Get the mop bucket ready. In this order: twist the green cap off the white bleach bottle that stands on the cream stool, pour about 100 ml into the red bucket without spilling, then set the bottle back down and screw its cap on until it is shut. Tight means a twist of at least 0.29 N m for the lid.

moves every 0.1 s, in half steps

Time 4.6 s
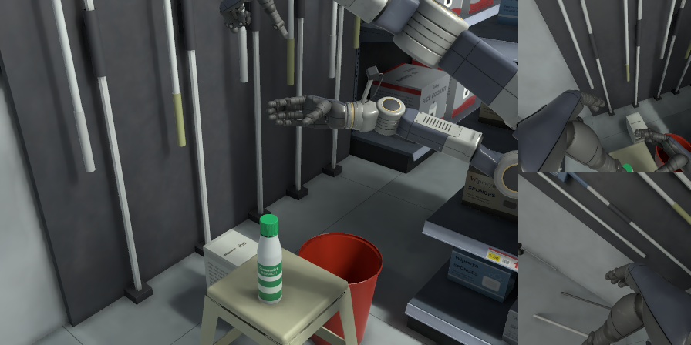C529 R514613525421495438438499579096t515488623i521606624m504606625r487607622l472604602e636639499 L499563511526591533578500437096t515512623i523394624m506394625r490460567l479461560e570555470

R502522498e498524502 L502522500e493526495
R502526498e500526502 L502526498e496528497
R504534501e498534502 L504532499e496536497
R504538501e498540502 L504540501e496542497
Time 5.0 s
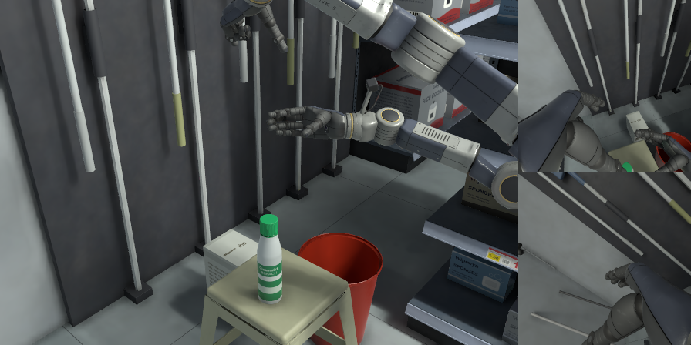C529 R514620525421495438438499579096t515488623i521606624m504606625r487607622l472604602e636645499 L499570511527591533578500437096t515512623i523394624m506394625r490460567l479461560e570561469

R502544498e498542502 L504544501e496546499
R502548500e500542502 L504550499e498548502
R502552500e502544502 L504552499e499550504
R502544500e500542502 L504544499e496546499
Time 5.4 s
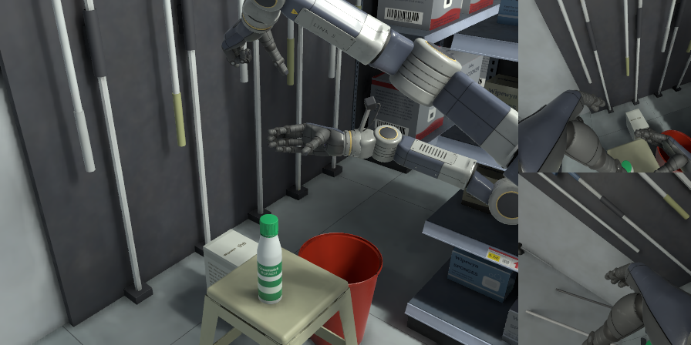C529 R514632525421495438438499579096t515488623i521606624m504606625r487607622l472604602e636655499 L499581511527591533578500437096t515512623i523394624m506394625r490460567l479461560e570572470

R502540498e498540500 L502540498e496544497
R504538499e498540500 L502540498e496542497
R504538499e500540502 L502540500e496542497
R502540500e500538502 L504540501e496542497
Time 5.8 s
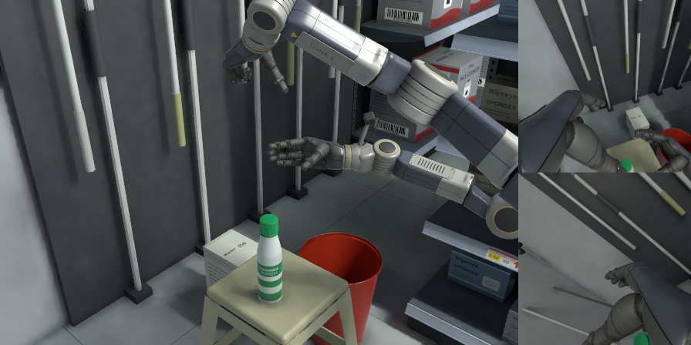C529 R514640525421495438438499579096t515488623i521606624m504606625r487607622l472604602e636665499 L498590511527591533578500437096t515512623i523394624m506394625r490460567l479461560e570581470

R502538500e498538502 L504538499e496542497
R502538500e498540502 L504540499e496542497
R502540498e498542502 L502542498e496544497
R502540500e498542502 L502540500e496542497
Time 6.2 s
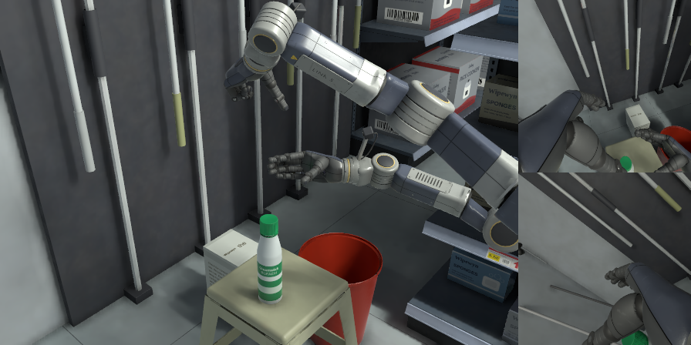C529 R514650525421495438438499579096t515488623i521606624m504606625r487607622l472604602e636674499 L498599511527591533578500437096t515512623i523394624m506394625r490460567l479461560e570590470

R502540500e498540502 L502540500e496544497
R502538500e498540502 L504540499e496542497
R502542498e500542500 L504542499e496544497
R502544498e500542500 L504544501e496546499
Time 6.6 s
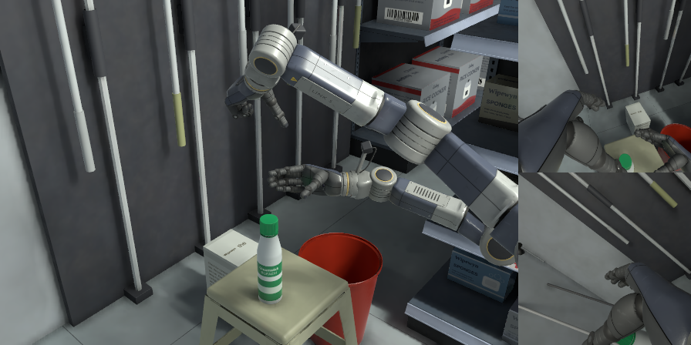C529 R514659525421495438438499579096t515488623i521606624m504606625r487607622l472604602e636683499 L499609511527591533578500437096t515512623i523394624m506394625r490460567l479461560e570600470

R502542500e500540502 L502542500e496544499
R502538500e500540502 L502538498e496540497
R504536501e498540502 L504536499e497540495
R504538499e498542500 L504540499e496544497
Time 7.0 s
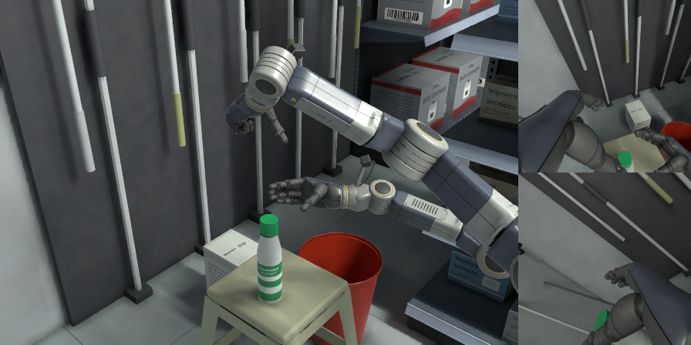C529 R514668525421495438438499579096t515488623i521606624m504606625r487607622l472604602e636693499 L499618511527591533578500437096t515512623i523394624m506394625r490460567l479461560e570609470

R502542498e500542500 L502544500e496546499
R502542500e500540502 L502542500e496544497
R502540500e500540502 L502540500e496542497
R502538500e498540502 L504538499e496540497
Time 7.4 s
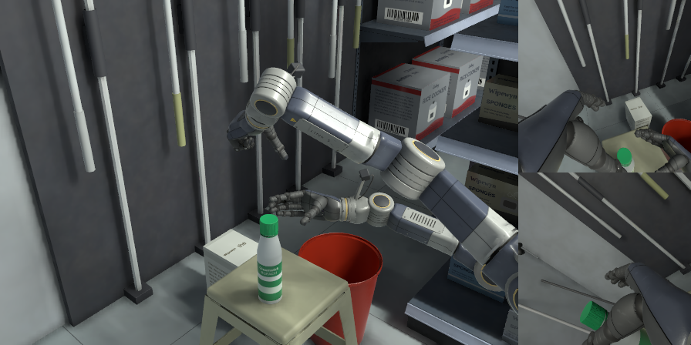C529 R514678525421495438438499579096t515488623i521606624m504606625r487607622l472604602e636702499 L498627511527591533578500437096t515512623i523394624m506394625r490460567l479461560e570619470

R502538500e498540502 L504538499e496542497
R502540500e498540500 L502540500e496544497
R502540498e500540500 L502542500e496542497
R502538498e500540502 L502540498e498542498
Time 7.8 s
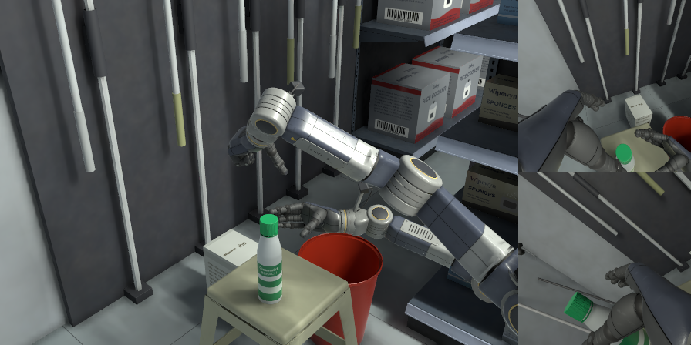C529 R514687525421495438438499579096t515488623i521606624m504606625r487607622l472604602e636711499 L498637511527591533578500437096t515512623i523394624m506394625r490460567l479461560e570628470

R502540500e500540502 L504540499e498542500
R502542500e500540502 L504540501e498544500
R502538500e498540500 L502538500e496542497
R502538500e498540500 L502540498e496542497
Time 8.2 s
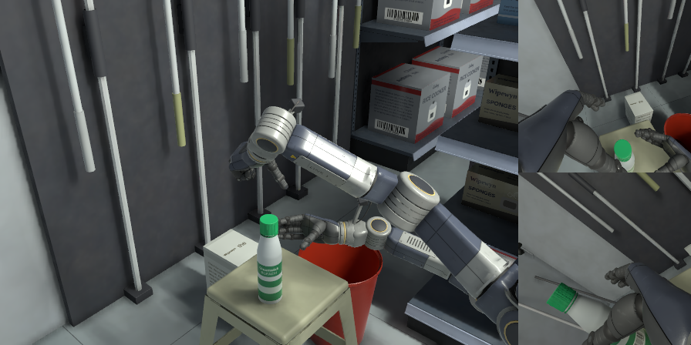C529 R514696525421495438438499579096t515488623i521606624m504606625r487607622l472604602e636720499 L499646511527591533578500437096t515512623i523394624m506394625r490460567l479461560e570637470

R502538498e500540502 L502540498e496542497
R502540498e500540502 L502540500e498542500
R502540500e500540502 L502538500e496542497
R500538500e498540502 L502536500e496540497
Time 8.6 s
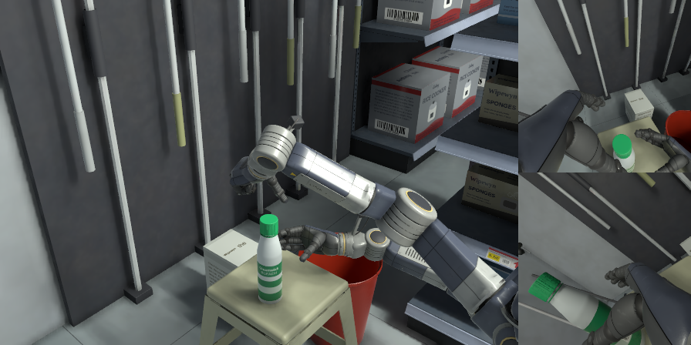C529 R514705525421495438438499579096t515488623i521606624m504606625r487607622l472604602e636729499 L499655511527591533578500437096t515512623i523394624m506394625r490460567l479461560e570646470

R500532500e496538499 L502532498e497538495
R502524500e496536499 L502526498e495534493
R502518498e498528502 L504520501e497526495
R502512498e500516502 L504512501e498516498
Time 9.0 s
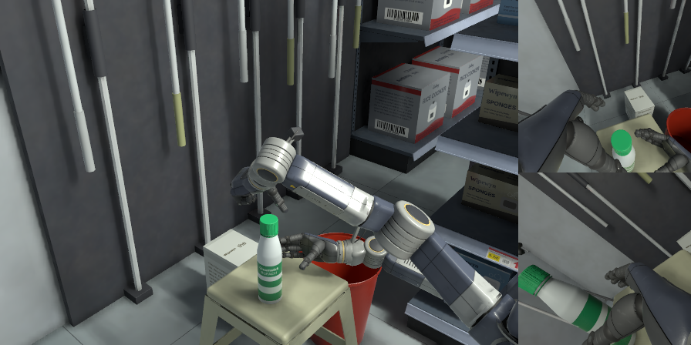C529 R514711525421495438438499579096t515488623i521606624m504606625r487607622l472604602e635737499 L499660511527591533578500437096t515512623i523394624m506394625r490460567l479461560e570653469

R502506500 L502506500
hold
R502502500 L502502498
hold
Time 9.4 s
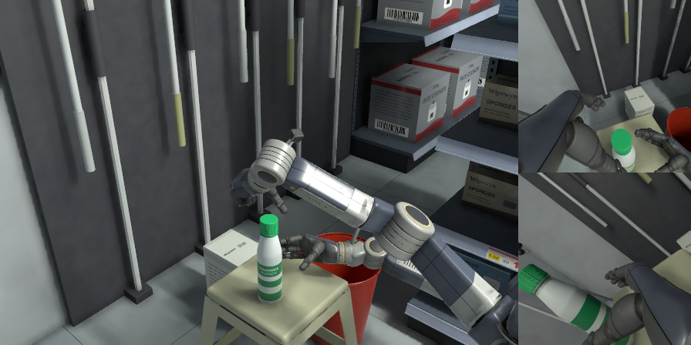C529 R514711525421495438438499579096t515488623i521606624m504606625r487607622l472604602e635738499 L499661511527591533578500437096t515512623i523394624m506394625r490460567l479461560e570654469

hold
hold
R474504487498488500500t500507501i500493501m500492500r500493500l500495503 L505512505500510500500t500493501i500511501m500508500
R448506473498476500500t500512501i500488501m500488500r500488500l500491505 L506526509500520500500t500488501i500515501m500512500
R442502463500470500500t500507501i500493501m500488500r500488500l501491504 L506534511500524500500t500488501i501513500m500512500
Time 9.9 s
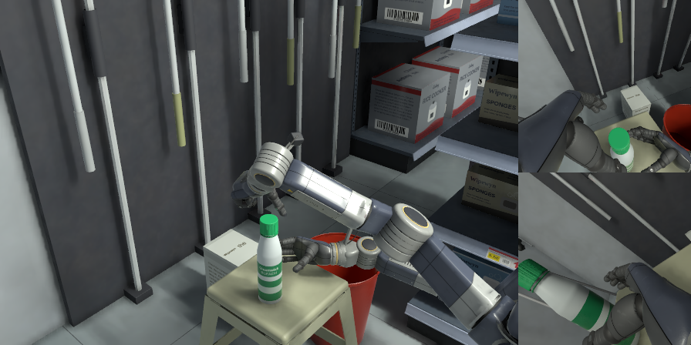C529 R508712522427495432431500573088t515495624i521598626m504599625r488599622l472599605e631733502 L499664512529591531573500432087t515505624i523405626m506401625r490460567l479461560e569655469

R448498458500470500500t500505500i500496500m500495500r500495500l501496502 L508532512500524500500t500488500i501504500m500512500
R460494460500474500500t500504500m500499500r500498500l500498501 L510530512500526500500t500494500i500505500m500505500
R472494465500478500500t500514501i500493500m500499500r500499500 L508530512500524500500t500495500m500505500
R483496473500484500500t500503500i500499500 L508532512500524500500t500493500i500505500m500503500r500500499l500500499
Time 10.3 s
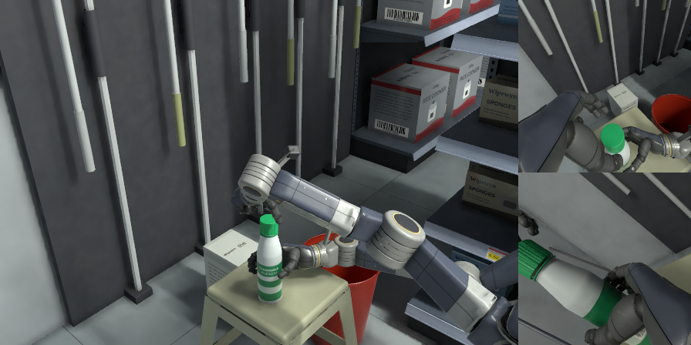C529 R499712513443494418418500557074t515503625i521592626m504594625r488594622l472594607e621719507 L501671514534591525559500419067t515495624i524413625m506411625r490460567l479461560e565657467

R491496482500490500500t500498500 L508530510500522500500t500498500i500501500l500499500
R497498491502494500500i500501500 L505516505500514500500
L504504503i500499500
R502498500500500500500
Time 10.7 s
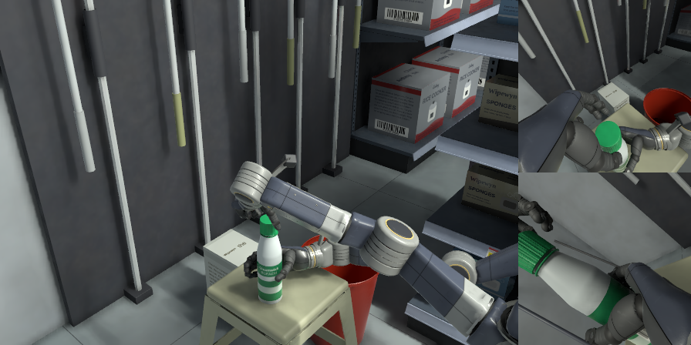C529 R498712510447495415415499553075t515502625i521592626m504593625r488593622l472594608e619714509 L501675515537591521550499413063t515492624i524414625m506414625r490460566l479460560e562659464

Ll500501500
hold
R504498499t500502500i500497500m500496500r500496500l500496501 L502500498t500497500i500503500m500503500
R504496499500498500500t500503500i500496500m500495500r500495500 L502502498t500493500l500500499
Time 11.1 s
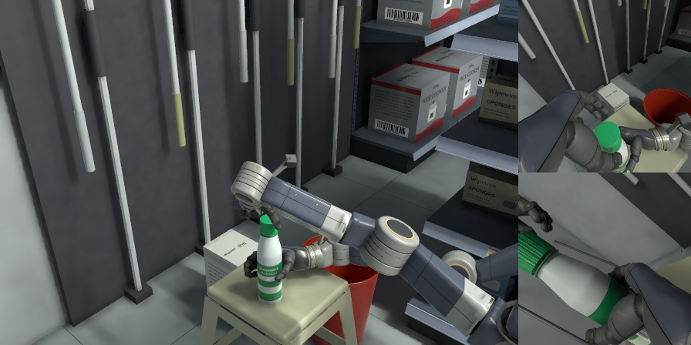C529 R498712510447495415415500553074t515502625i521591626m504592625r488592622l472592608e619714509 L502675515537590521550499413062t515492624i524415625m506415625r490460566l479461560e562659464

R504496499m500495500r500495500l500496501 L502506500t500497500l501500500
R504496499500498500500t500503500i500496500m500495500r500495500l500493501 L502508500500500502500t500492500i500504500m500504500l500500499
Rt500503500i500496500m500495500r500495500 L502508498t500501500i500501500m500501500l500500501
R504498501t500503500i500496500m500495500r500495500l500495500 L504506499
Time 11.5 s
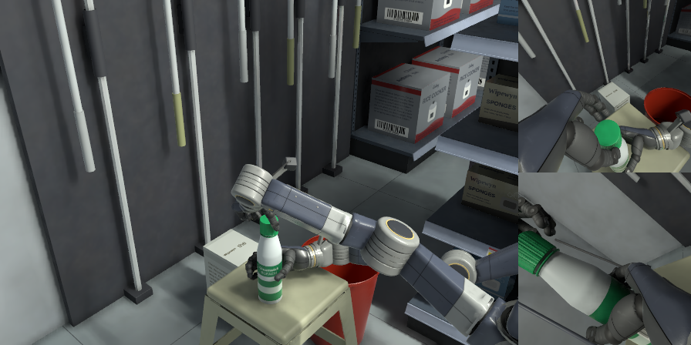C529 R498711510448495415414500552064t515506625i521586626m504585625r488585622l472584609e618713510 L501677515537591521550500413052t515485624i524419625m506418625r490460566l478461559e563660466

Rt500503500i500496500m500495500r500495500l500496500 L502504498
Rt500503500i500496500m500495500r500495500l500496500 L502502498t500502500i500499500l501500500
R502498498t500503500i500495500m500495500r500495500l500496500 L502502498
Rt500503500i500495500m500495500r500495500l500496500
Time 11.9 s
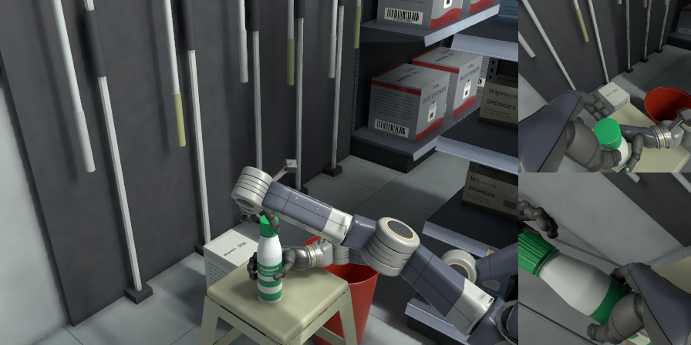C529 R498711510448495415414500552055t515509625i521581626m504578625r488579622l472579609e618713510 L501678515536591521550500413056t515489624i524417625m506418625r490460566l479461560e563661466

R503496496t500504500i500495500m500495500r500495500l500496500 L502500500
Rt500504500i500495500m500495500r500495500l501500500 L502500500
R501498496t500499500i500494500m500495500r500495500l500501500
Ri500494500m500495500r500495500 L504500501
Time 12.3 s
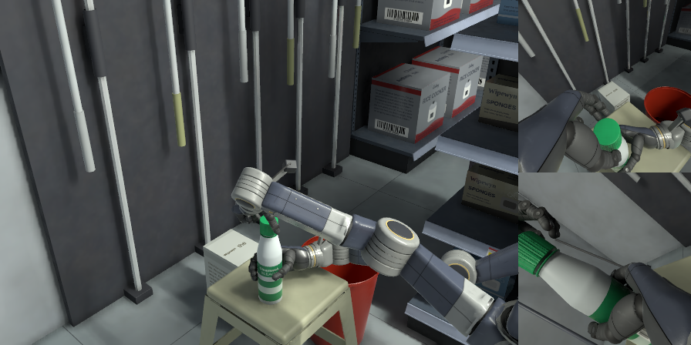C529 R498711510448495415414500552046t515511625i521574626m504572625r488572622l473578609e618713509 L501678515536591521550500413056t515489624i524417625m506418625r490460566l479461560e563661466

Ri500494500m500495500r500495500
R502498498i500494500m500495500r500495500
Ri500494500m500495500r500495500
R503498496i500499500m500495500r500495500 L502498498
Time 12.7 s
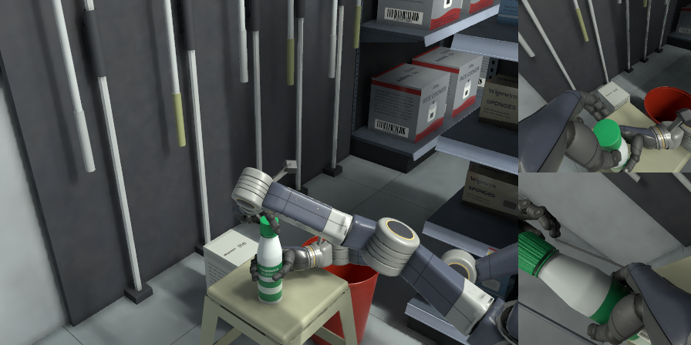C529 R498711510448495415414500552043t515509625i521568626m504566625r488566622l472578609e618713509 L501679515536591521550500413056t515489624i524417625m506418625r490460566l479461560e563661467

Rm500495500r500495500
Rm500495500r500495500
Rm500495500r500500499
Rm500495500r500501499
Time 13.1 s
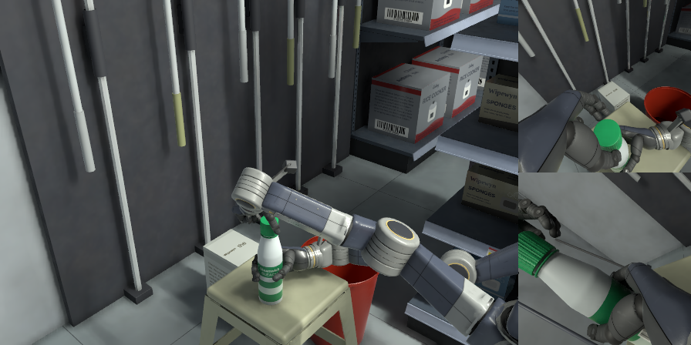C529 R498711509448495415414500552040t515508625i521568626m504560626r488563622l472578609e618713509 L501679515536591521550500413056t515489624i524417625m506418625r490460566l479461560e563661466

Rm500494500
Rt501519498i500490498m500497498r500498500
Rt502535493i499482494m500493495r500497499l500499500 L502498500
Rt504545486i499478491m500489493r500495499l500498500
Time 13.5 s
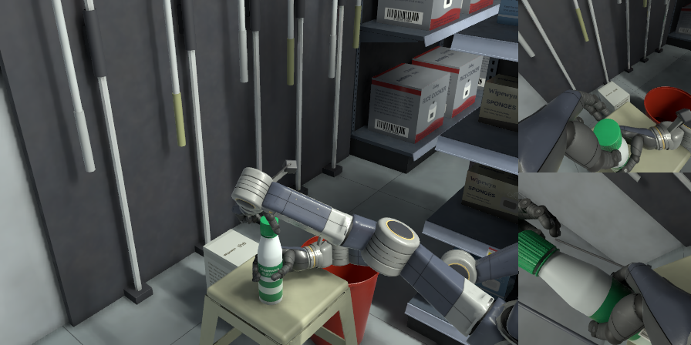C529 R498711509448495415414500552030t516516624i521565625m504557625r488563621l472578609e618713509 L501678515536591521550500413056t515489624i524417625m506418625r490460566l479461560e563661466

Rt503538489i499478492m501488494r501494498
Rt502532491m501488494r501493498l501498500
Rt501528492m501490495l501498500
Lt500495500i500505500m501505500
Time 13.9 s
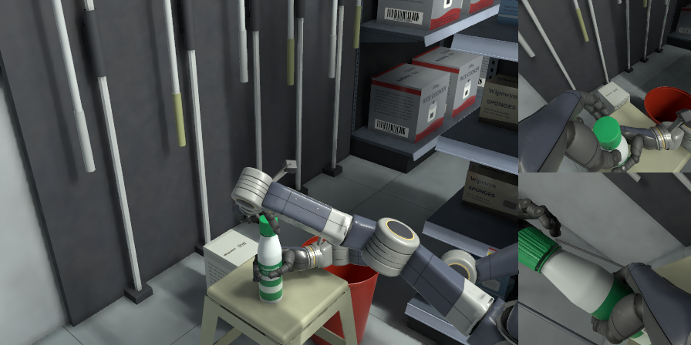C529 R498711509448495415414500552021t516523622i520563624m504555623r488560621l473576609e618713509 L501678515536591521550500413056t515489624i524417625m506418625r490460566l479461560e563661466

hold
Lt500495500i500505500m500505500
Lt500496500i500505500m500505500
Lt500496500i500505500m500505500
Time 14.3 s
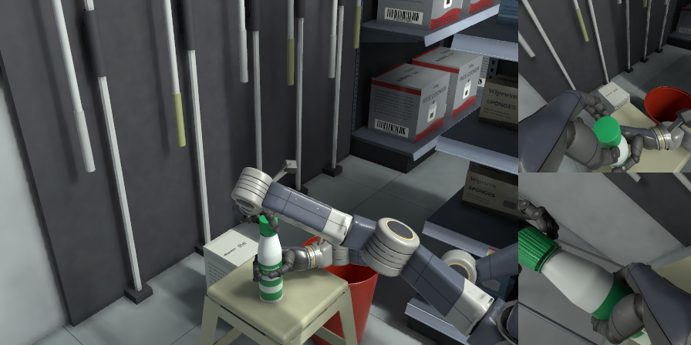C529 R498711509448495415414500552021t516523622i520563624m504555623r488560621l473576609e618713509 L501678515536591521550500413044t515483624i524424625m506424625r490460566l479461560e563661466

Lt500496500i500505500m500505500
Lt500496500i500505500m500500499
R502498500500500500500 Lt500499500i500501500m500501500
Lt501484497i499507499m500508498r500500499l500500499
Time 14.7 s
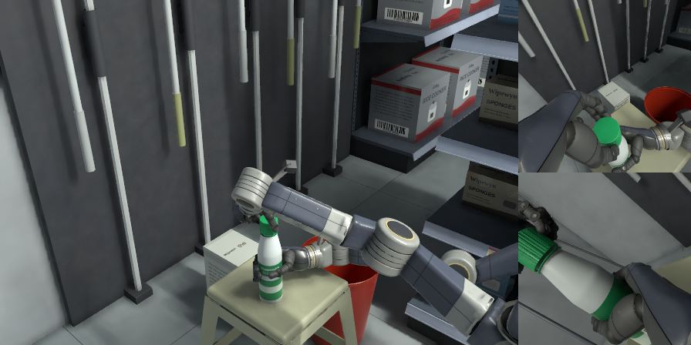C529 R498711509448495415415499552021t516523622i520563624m504555623r488560621l473576609e618713509 L501678515536591521550500413039t515481625i524427626m507426625r490460566l479461560e563661466

Lt502472492i498513497m499515496r500500497l500500497
L502498498502496500500t502471491i498515496m499515495l501500497
L504498499502492500500t503470491i498517496m499517495r500500497
R504498501500502500500t500530491m500491496r500495498l499498500 L504498499500486500500t503471491m500517494r500500497l501499497
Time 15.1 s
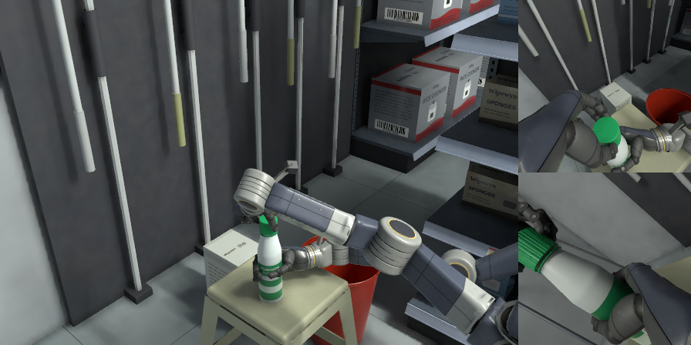C529 R498711509448495415415500552021t516523622i520563624m504555623r488560621l473576609e618713509 L502678515535591523553501415035t514478624i524428626m506427625r490460562l479461557e564662468

R502496500500504500500 L504498499500480500500t504467489i498519495m500519493
R502496500500506500500 L502498498500472500500t506463486i498520494m500521492r500500497l500500498
R502496500500508500500 L502498498500466500500t508459484i497522493m499523491r500499497l500500498e541506534
R502496500500508500500 L504498499500460500500t511460484l500500498
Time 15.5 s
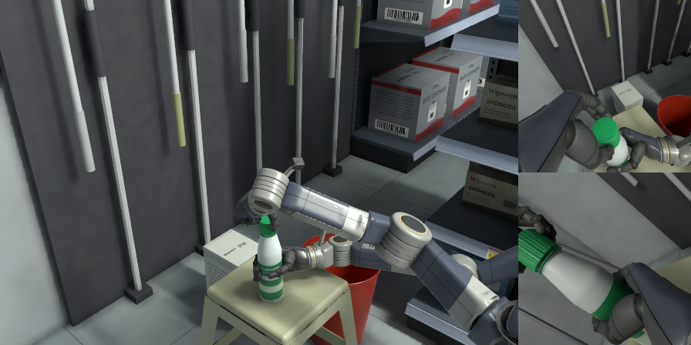C529 R498711509445496417416500555021t515523622i520563624m503555623r487559620l472575609e619715507 L502678515530591530570500429034t507477623i525430626m507426626r490460558l479460553e571663474

R502496500500510502500t501529492l500497500 L505496497500454500500i496521493m498524490r500499498l500499498
R500496500498512502500 L505498497500446502500t517461484
R500496500498514500500 L504498499502440502500t519461484m498525489r499499499l500499499
R500496502500516500500 L506498499502436500500
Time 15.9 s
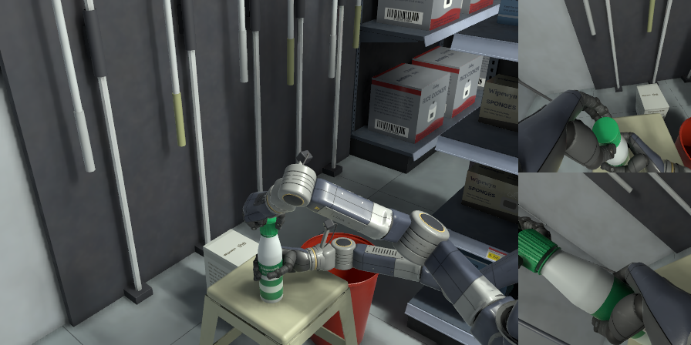C529 R497711510439495421421500561021t514522622i520562623m503554623r487559620l472574609e620719505 L502678515516591539592500462034t516478624i524429626m505428625r490459557l478459552e583668482

R500496502500516502500 L508496499500436500500e556530528
R500496500500514500500 L510494500500438500500t506459483m501520492r500499499l500499499e551528521
R500496500500512500500 L510494502500438500500e540528515
R500498500498512500500 L508498503500438500500e527526511
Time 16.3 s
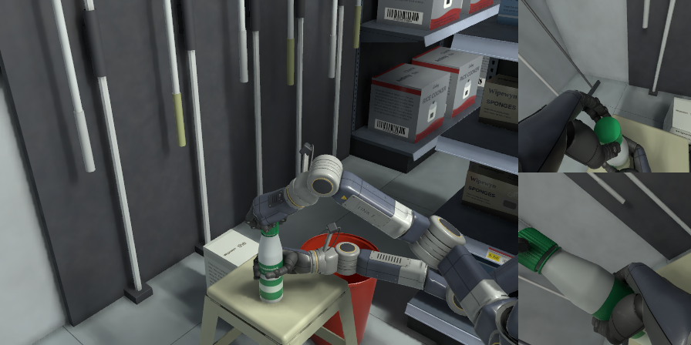C529 R497711510432495427427499569021t514522622i520562623m503554623r487559620l472574609e622723501 L502678515496591542600500509034t519479624i524429625m505430624r490458556l478458551e594674487

R500496500500512500500i501482494m501493497l500497500 L508494503500438498500
R500498498500512500500 L509496504500438498500t503458483m500519493r500499500
R500498498500512500500 L508496503500438498500
R500498500500512500500 L507498505500438498500
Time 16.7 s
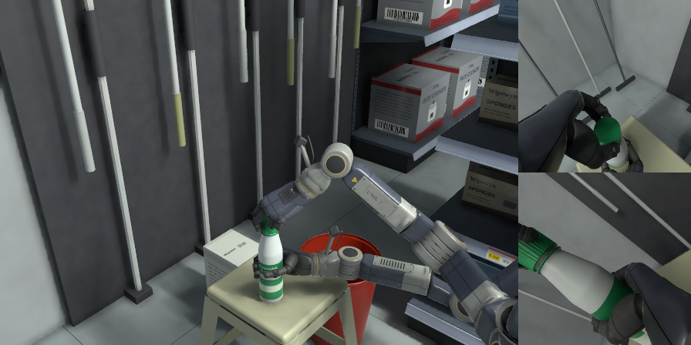C529 R496711511425495434434499575021t515522622i522562624m504554623r488559620l472573609e624725498 L503678515478591536585500553035t517479624i524429625m506429625r490457556l478458551e597678488

R500496498500510500500 L506496503500438498500
R500496498500510500500 L506496503502438498500
R500496500502512498500 L505496505502440498500
R500496498502510500500 L505496505502446498500
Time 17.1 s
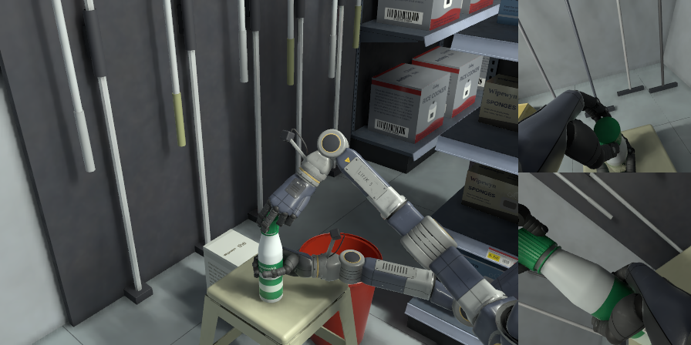C529 R496711512420495440440500580021t515522622i522562624m504554623r488559620l472573609e625727495 L503678516464591522553500585035t517479624i524429625m506429625r490457556l478458551e589673486

R501496496500508500500 L504496503502458500500
R500496498500506500500 L504498503502472500500t504459483
R502496498 L504498501
hold
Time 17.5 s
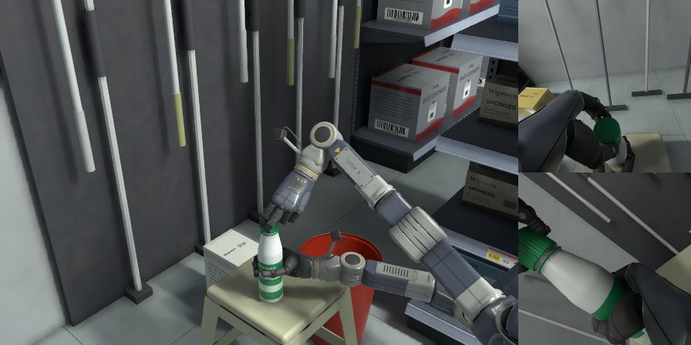C529 R496711512418494443443500582021t515522622i522562624m504554623r488559620l472573609e625727494 L503678516461591516537500593035t516479624i524430625m506429625r490457556l478458551e581664480

hold
hold
Lt502476494i498512497m500511497
Lt500498500i500501500m500501500
Lt500501500i500499500m500499500
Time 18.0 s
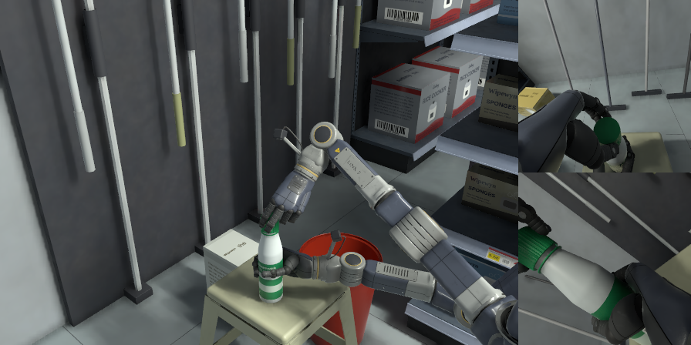C529 R496711512418494443443500582021t515522622i522562624m504554623r488559620l472573609e625727494 L503678516461591516538500593037t516480625i524429626m506428625r490457556l478458551e581664480

Lt500502500i500497500m500498500
Lt500502500i500497500m500497500
Lt500507499i500494500m500494500r500501502l500501501
Lt500510500i500489500m500487500r500503503l500502504
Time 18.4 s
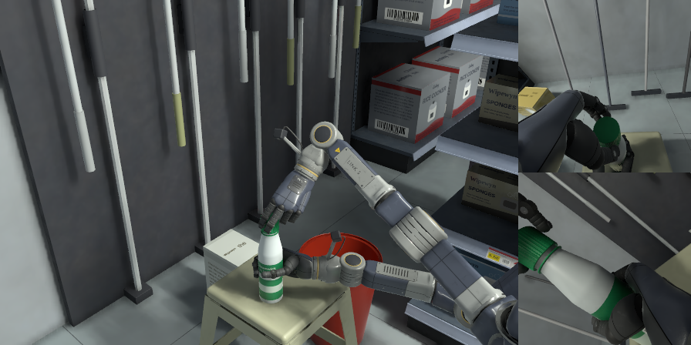C529 R496711511418494443443500582021t515522622i522562624m504554623r488559620l472573609e625727494 L503678516461591516538499593045t515484624i524424626m506423625r490457556l478458551e581664480

Lt500507500i499492500m501487500r500502506l501503504
Lt500503500m501495500r500501505l501501505
Rt500530492m501494498r501495498l501497500 Lm500502500r500501504
L502498498500506500500t500499500m500504500r500501503l500500503
